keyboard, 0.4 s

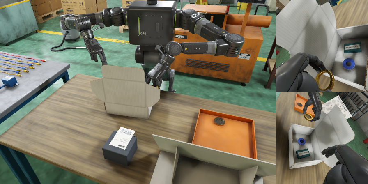R -235 532 1033, 0 100 0, 60 0 -80, 96, tips 15 -12 123, 24 106 124, 7 107 126, -10 40 66, -21 39 60. L 64 615 894, 0 100 0, 84 0 54, 48, tips 15 -15 124, 24 -77 125, 6 -78 125, -10 -43 56, -22 -42 51. Base. Camera 778, -2 59 81, 100 4 0

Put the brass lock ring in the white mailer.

L> a92 f13 w25 e17 x14
